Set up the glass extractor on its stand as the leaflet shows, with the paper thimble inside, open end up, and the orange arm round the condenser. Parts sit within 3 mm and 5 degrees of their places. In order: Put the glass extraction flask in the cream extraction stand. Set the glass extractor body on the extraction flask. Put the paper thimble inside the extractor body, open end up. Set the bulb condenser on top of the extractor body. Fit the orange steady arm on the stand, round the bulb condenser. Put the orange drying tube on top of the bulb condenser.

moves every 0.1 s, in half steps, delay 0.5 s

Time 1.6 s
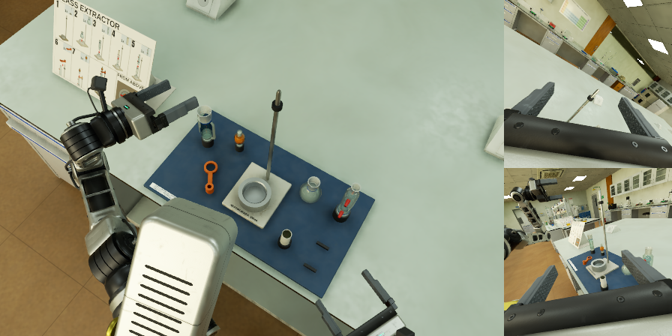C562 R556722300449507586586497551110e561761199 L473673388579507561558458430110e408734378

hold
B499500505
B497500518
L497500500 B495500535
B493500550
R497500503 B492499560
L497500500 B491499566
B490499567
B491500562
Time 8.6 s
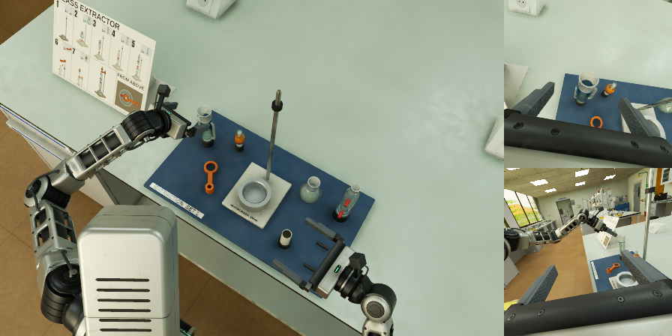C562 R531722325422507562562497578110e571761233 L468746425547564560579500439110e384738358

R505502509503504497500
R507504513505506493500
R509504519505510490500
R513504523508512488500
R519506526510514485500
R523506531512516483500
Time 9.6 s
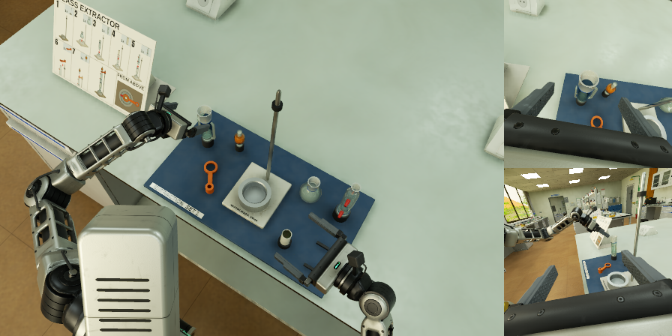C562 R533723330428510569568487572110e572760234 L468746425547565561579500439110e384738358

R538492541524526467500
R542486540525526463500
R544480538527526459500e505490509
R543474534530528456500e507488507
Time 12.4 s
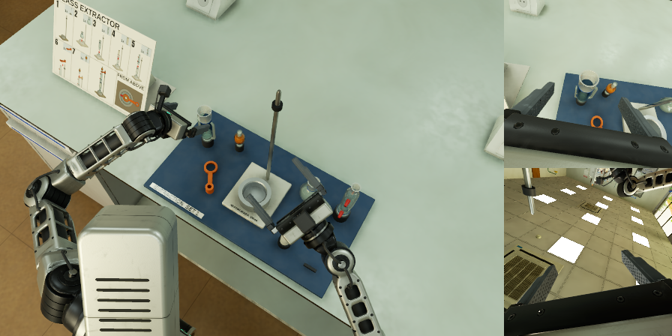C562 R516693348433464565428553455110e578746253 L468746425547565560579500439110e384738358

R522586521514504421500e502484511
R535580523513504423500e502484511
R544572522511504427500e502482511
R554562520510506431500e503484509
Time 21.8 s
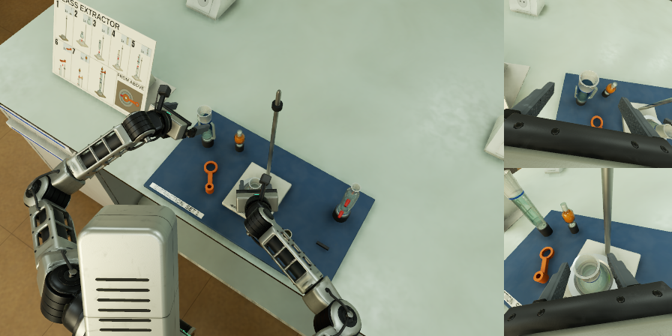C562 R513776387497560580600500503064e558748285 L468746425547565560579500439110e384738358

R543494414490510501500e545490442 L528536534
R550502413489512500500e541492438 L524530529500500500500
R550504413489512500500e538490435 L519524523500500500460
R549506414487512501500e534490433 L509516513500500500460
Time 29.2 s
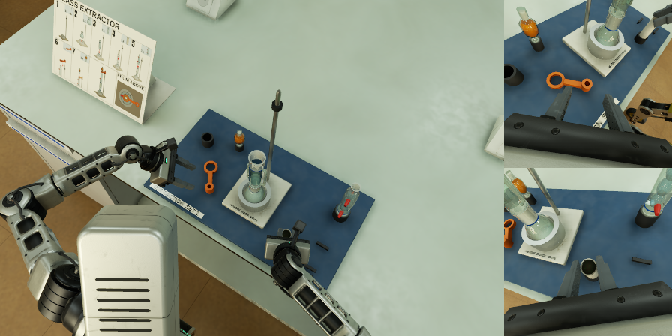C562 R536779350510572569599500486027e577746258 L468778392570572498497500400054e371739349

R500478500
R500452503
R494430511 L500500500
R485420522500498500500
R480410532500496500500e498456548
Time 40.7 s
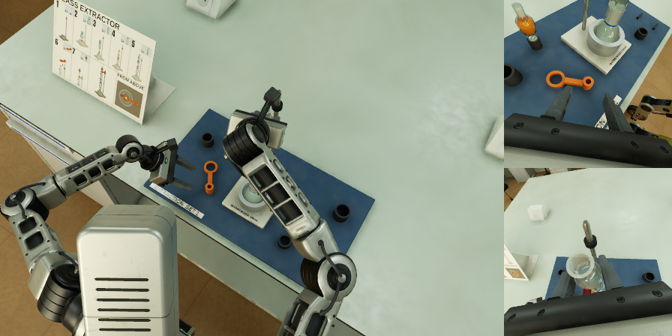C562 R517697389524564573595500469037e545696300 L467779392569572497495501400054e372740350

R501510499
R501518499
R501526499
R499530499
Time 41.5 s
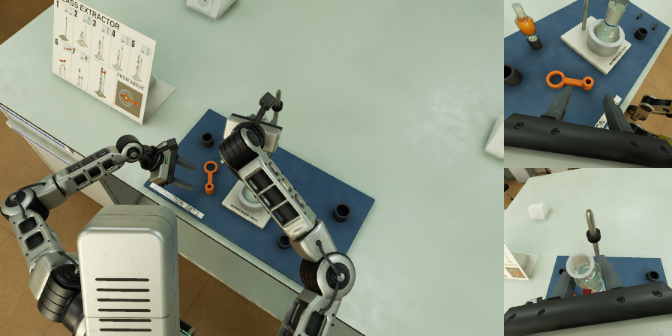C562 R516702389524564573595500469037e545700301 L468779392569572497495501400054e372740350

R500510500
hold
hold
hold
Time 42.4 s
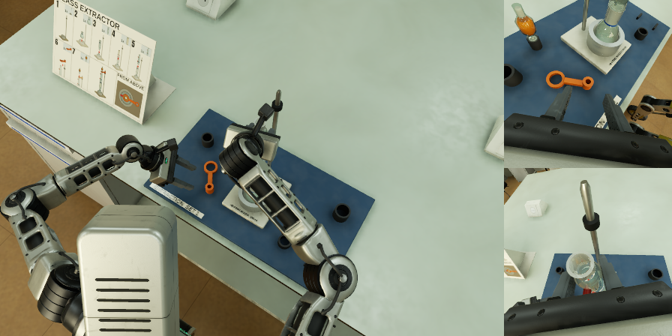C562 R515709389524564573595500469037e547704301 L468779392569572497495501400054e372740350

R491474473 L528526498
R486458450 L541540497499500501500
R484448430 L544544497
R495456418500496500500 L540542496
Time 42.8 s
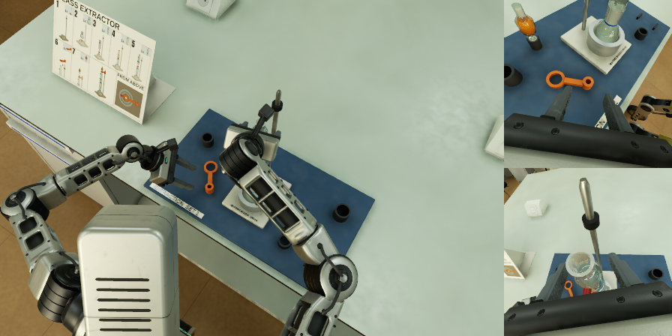C562 R515709389524564573595500469070e547704301 L468779392569572497495501400054e372740350

R513476411500488500500 L535538497
R530498406500482500500 L526526498500498500465
R539510407501480499500 L513512499
R543516411501480499506
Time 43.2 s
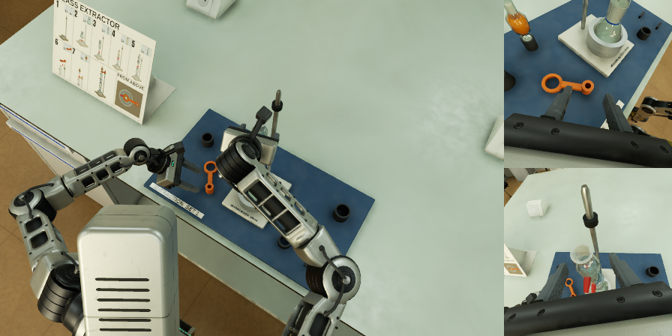C562 R514704384524564573595500469070e548701300 L473784392569572496495500400054e377744351

R550522418500478500500
R552526438500480500514
R547528465500486500500
R530520486500492500500
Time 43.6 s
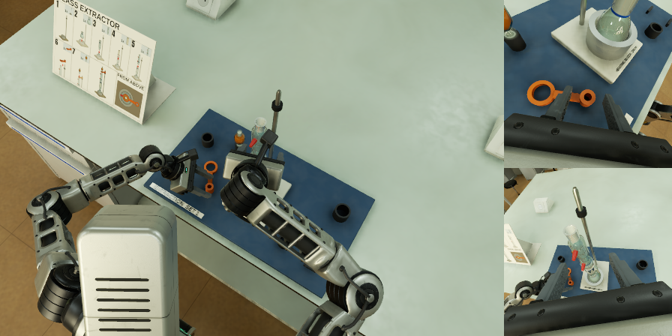C562 R516699365518563575597500476070e559701292 L480792391569572496495500400040e383749352

R514510498500496500500
hold
hold
R500500500
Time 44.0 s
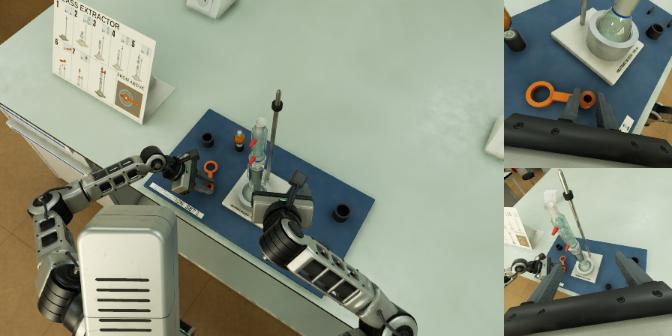C562 R526703348507562578600500491090e574710276 L481792391569572497496500400025e383749352

L500498500500496500500
L500494500500486500500
L500492503500476500500
L500492503500468500500
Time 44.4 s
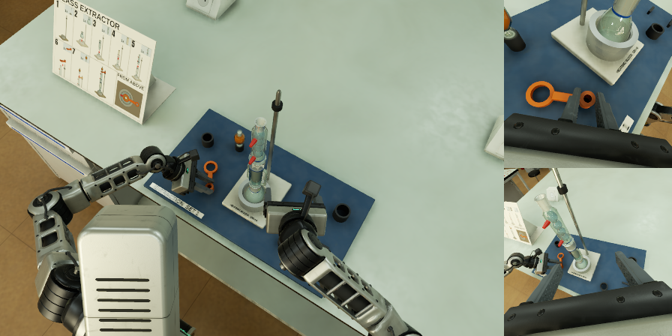C562 R530705346504561579600500495090e578714271 L481792391569572497496500400025e383749352

L500496503500464500500
L500498503501462499500
L500498503501462499500
L499500501500462500500
L500500503500462500500
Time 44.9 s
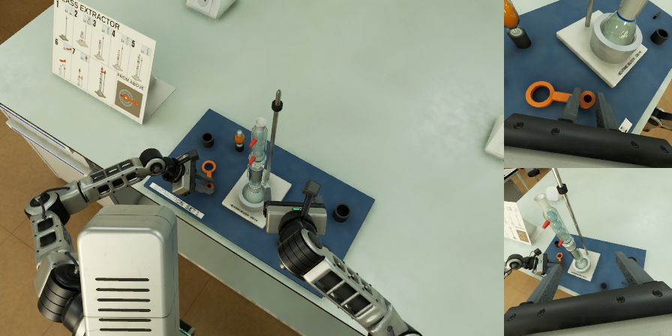C562 R530705346504562579600500495090e578714271 L481791392569572505508499400025e380748351

L500500503500462500500
L500498503500462500500
L499500501500462500500
L499500501500462500500
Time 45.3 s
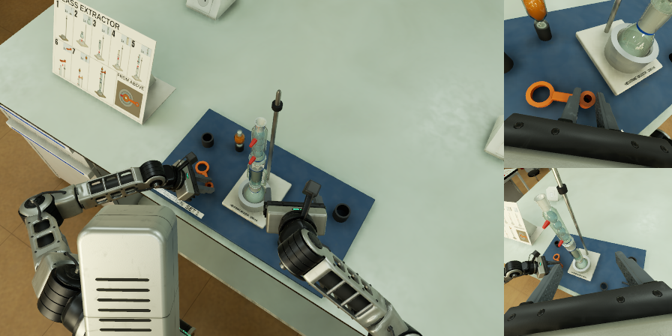C562 R530705346504562579600500495090e578714271 L480791392566572523532500405025e379748350

L499500501500462500500
L497500503500462500500
L499500501500462500500
L499500501500462500500e540524502
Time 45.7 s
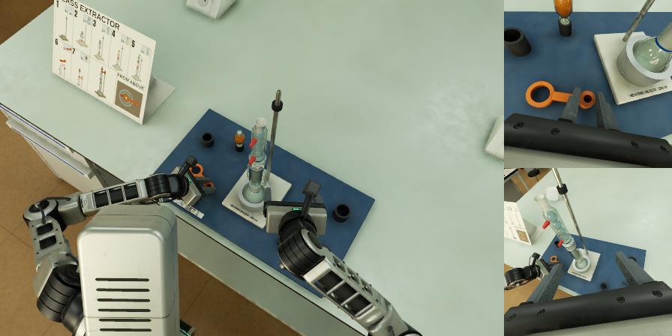C562 R530705346504562579600500495090e578714271 L480791392557572540557500418025e381753348

L500500500500464500500e531484531
L500500500500466503500e529446555
L496500504500464503500e533442554
L494502503500462500500e540460540
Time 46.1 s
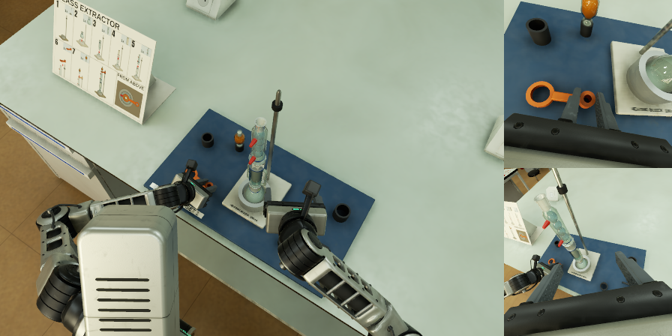C562 R530705346504562579600500495090e578714271 L480791393543572554578500438025e386760346

L497506500499462499500e544480527
L497506500500466500500e543492517
L500506500500474500500
L500504500500482500525
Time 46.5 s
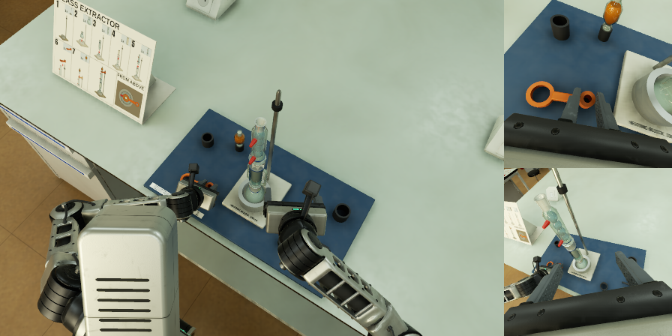C562 R530705346504562579600500495090e577714271 L480791393527572564592500461025e393757352

hold
hold
hold
L500500500500506500500e494486505
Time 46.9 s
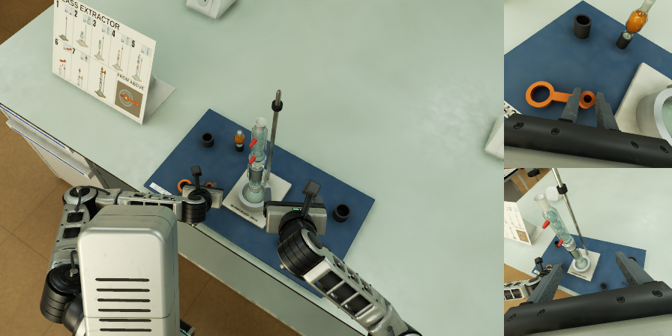C562 R531705346504562579600500495090e578714271 L479792393509572569599500487025e402752359

L501498499500514500500e484472512
L501496499500524500500
L501496499500532500500
L503498500500536500500e455474501
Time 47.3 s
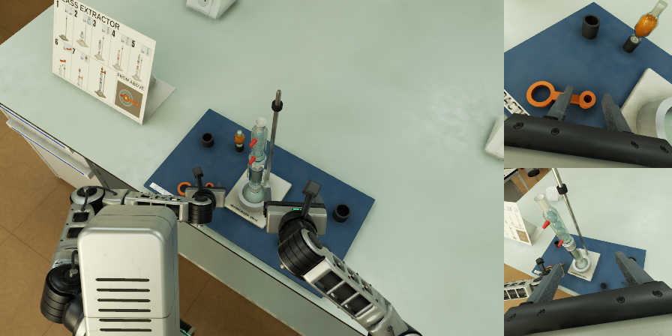C562 R530705346504562579600500495090e577714271 L479792393503572570600500496050e405753359

L501500499500538500500
L501498499500538500500
L501500499500538500500
L501500499501538499500
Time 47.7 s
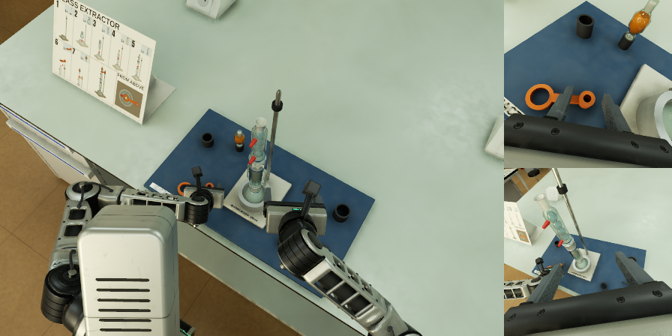C562 R531705346504562579600500495090e578714271 L479792393512572569598500482050e399748360

L501500499501538499500
L501500499500538497500
L503500500502538496500
L500500500503536497500
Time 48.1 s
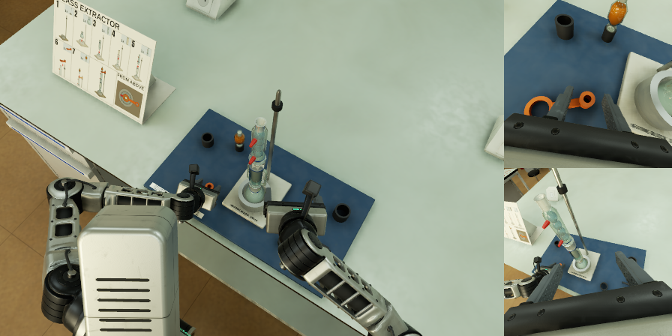C562 R531705346504562579600500495090e578714271 L480791393528572564591501459050e392744360

L501500499501536499500
L501500499500538497500
L500500497502538496500
L500500497502538496500
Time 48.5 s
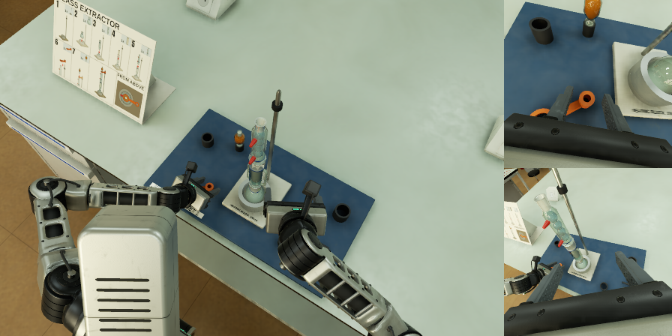C562 R530705346504562579600500495090e578714271 L480792393546571554576500435050e384739358

L500500497502538496500
L501500499502536496500
L500500497502534496500
L500500497502532496500
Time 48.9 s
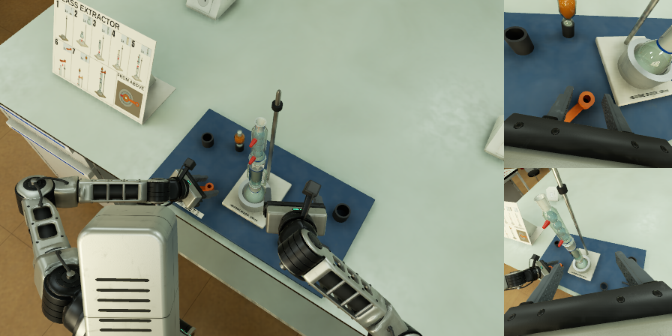C562 R531705346504562579600500495090e578714271 L480792392560569539555500416050e379735356

L501502499500528497500
L500504497500522497500
L500502497
hold
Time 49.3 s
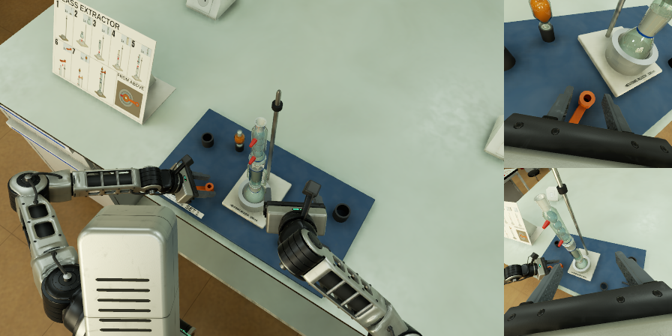C562 R530705346504562579600500495090e577714271 L480792392572566520527500404050e378729357

hold
L501500499500502500500
L501500499500502500469
hold
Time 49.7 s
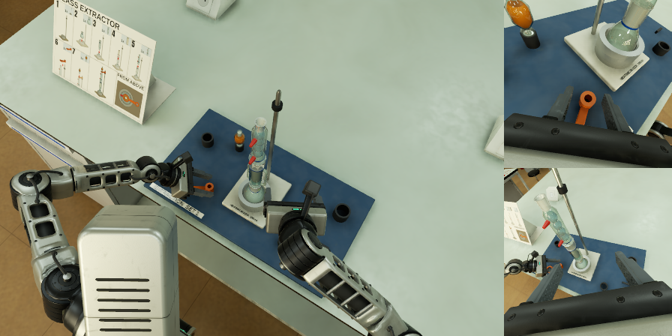C562 R531705346504562579600500495090e577714271 L480792392576565508510500401050e379730357

hold
L500502500
hold
hold
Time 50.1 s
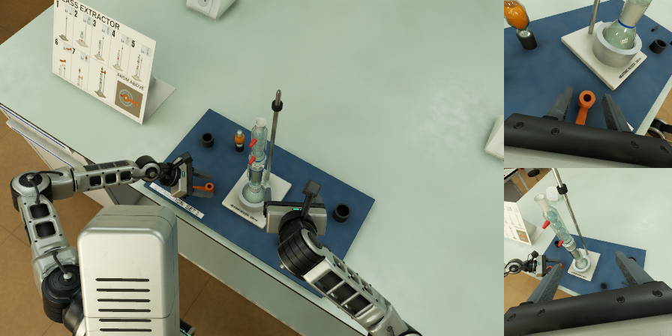C562 R530705346504562579600500495090e577714271 L481792391576564506508500400040e379731357

L504474502500498500500
L508446503500494500500
L518418505500490500500
L527404505500486500500
L531396507500482500500
L531396507500480500500
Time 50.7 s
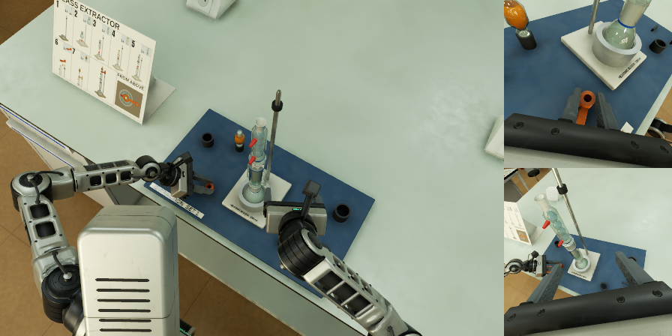C562 R530705346504562579600500495090e577714271 L481792391576565506508500400025e379731357

L530396505500480500500
L531394507500482500500
L532394505500482500500
L531396507500482500500
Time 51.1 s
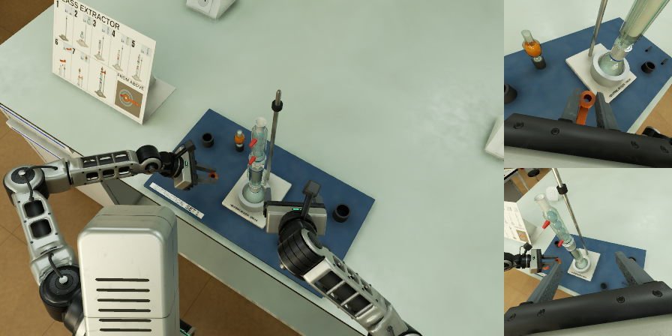C562 R531705346504562579600500495090e577714271 L486771393575565514519500402025e378723358

L530396505500480500500
L530396505500480500500e542456516
L531396507500482500500e549452515
L531394507500482500500e548448510
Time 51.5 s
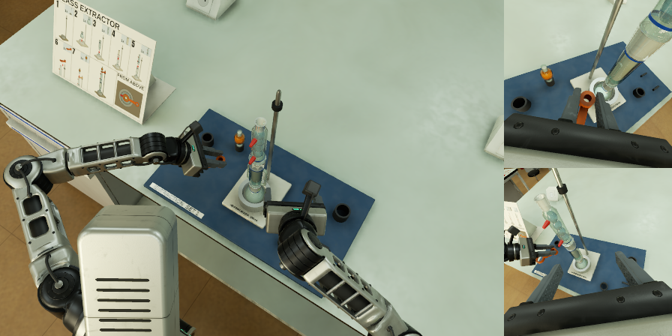C562 R530705346504562579600500495090e578714271 L492748394572565525533500405025e383717361

L530396505500480500500
L530396505501480499500
L531396507501480499500
L532396508500478500500
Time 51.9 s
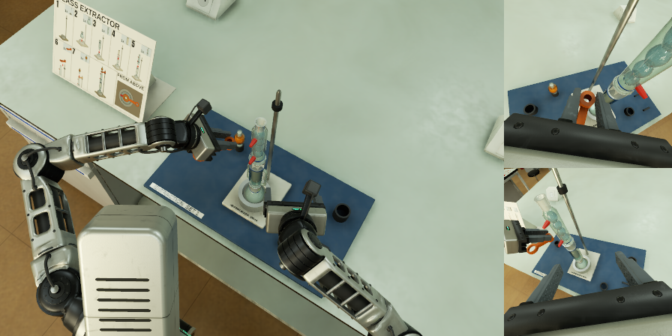C562 R530705346504562579600500495090e578714271 L499725396568565535546500411025e393708365

L535398508500476500500
L539400507501472499500
L546408509501470499500
L552422509501468501500
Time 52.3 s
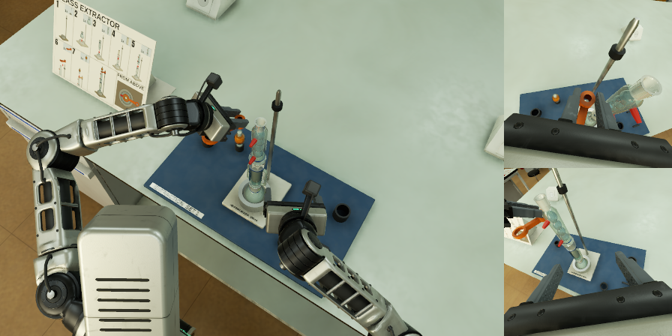C562 R530705346504562579600500495090e578714271 L504705397563564543557500418025e402699366

L553454511501466501500
L549486509501466499500
L537510507501474499500
L524518505501484499500
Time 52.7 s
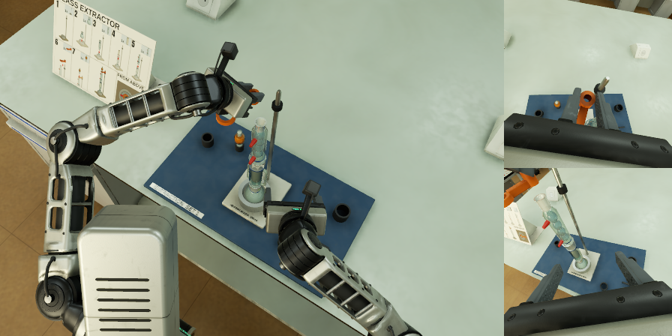C562 R530705346504562579600500495090e577714271 L512683399554564554571499430025e418685363

L511514503
hold
hold
hold
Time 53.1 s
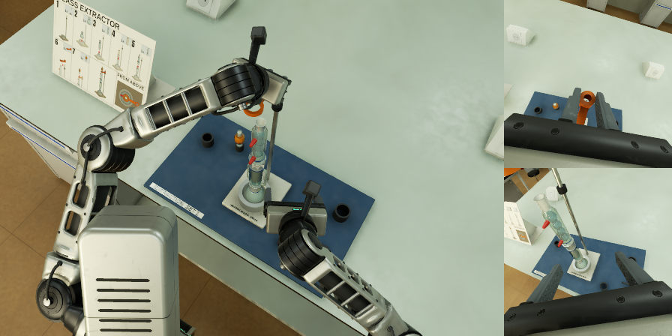C562 R531705346504562579600500495090e578714271 L523675401539565566586500449025e438676355

L499510501499500501500
L499520501499498501500
L499528501
L499532501
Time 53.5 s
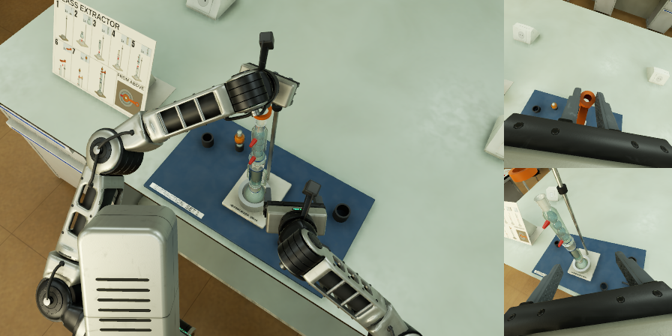C562 R530705346504562579600500495090e577714271 L525678401536564568588500453025e443676353

L499534501
L500532500
L500530500
L501530499e490506507
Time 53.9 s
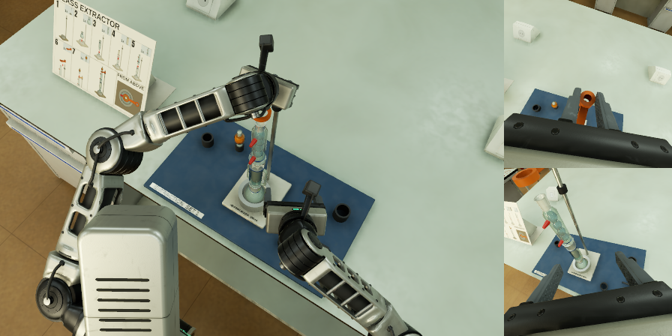C562 R530705346504562579600500495090e578714271 L525681401535565568589500454025e442677355

L500524500
L499518499
hold
L500504500
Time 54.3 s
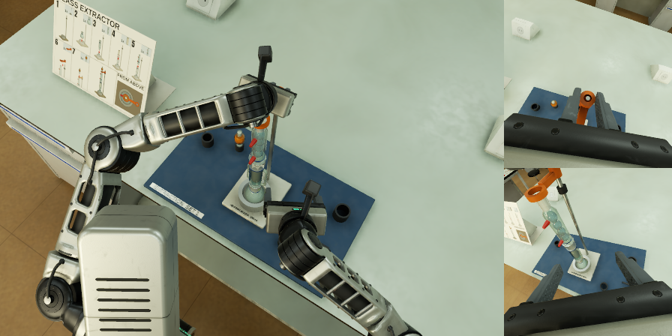C562 R530705346504562579600500495090e578714271 L525687401535565568589500454025e440680357

hold
hold
L500504500499500501525
hold
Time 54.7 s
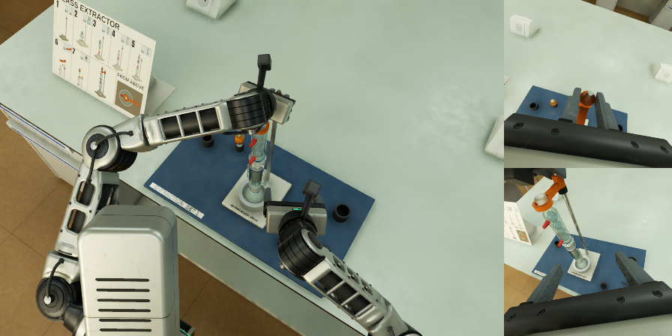C562 R530705346504562579600500495090e578714271 L525692401535564568589500454025e438681358

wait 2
L496490490
L485474473
L466460463
L443458465500502500500
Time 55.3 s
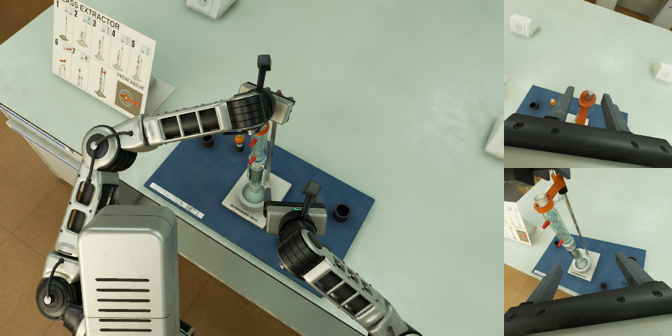C562 R531705346504562579600500495090e578714271 L525692401535565568589500454050e438681358

L423476487500504500500
L410502518500504500500
L412530540500504500500
L423554547500504500500
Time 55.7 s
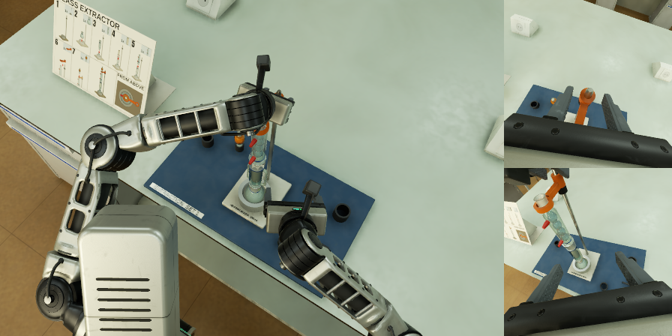C562 R531705346504562579600500495090e578714271 L523689397535565568589500454050e435679358

L442572543501504499503
L459586538503504500500
L475596534501506501500
L488600531500506500500e461546508
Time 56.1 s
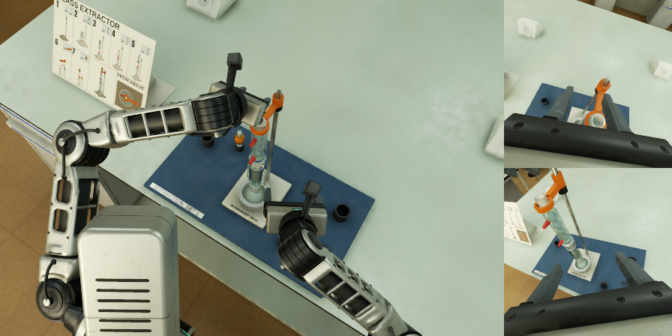C562 R530705346504562579600500495090e578714271 L508685396537564567588500452050e422679360

L493602528501506499505
L499602525501506499500
L503604524
L506604524500504500500
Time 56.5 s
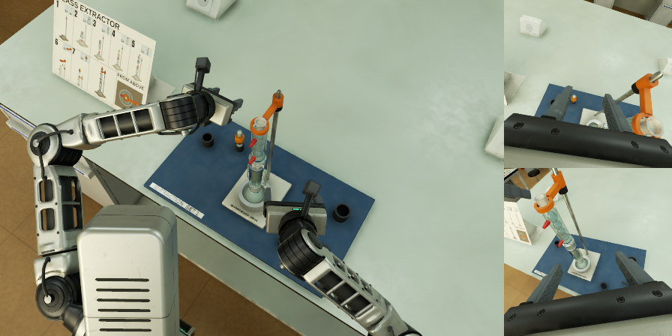C562 R530705346504562579600500495090e578714271 L495699405539563567586500449053e406690364

L508602523501506499504
L506602524e501538504
L508604523501504499500e507538505
L508604523501506499500e510542505
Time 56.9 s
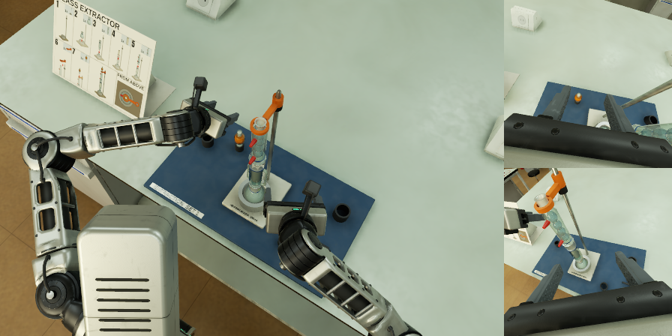C562 R530705346504562579600500495090e578714271 L493721411543562566584500445058e399700366

L506604521501506499505e510544502
L506600521501504499500e513544502
L506588519500504500500e518538502
L505570514
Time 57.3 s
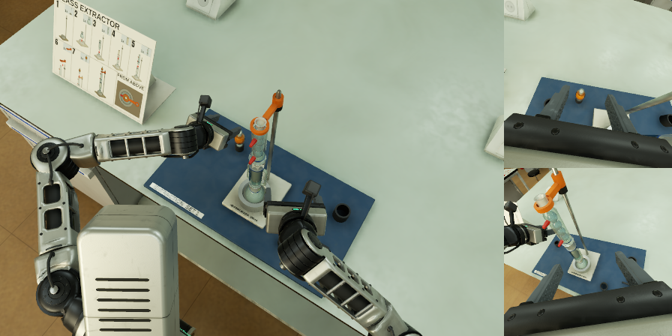C562 R530705346504562579600500495090e578714271 L494744416545562565582500443062e399710367

L501542510501502499500
L501518504
hold
hold
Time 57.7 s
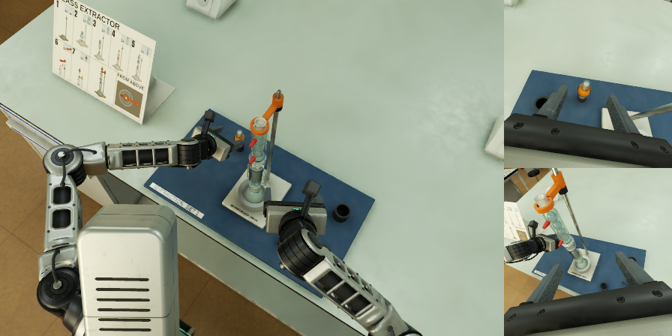C562 R530705346504562579600500495090e578714271 L496766421548561563580500440067e401719368

hold
L511512515
L524526529
L531536537
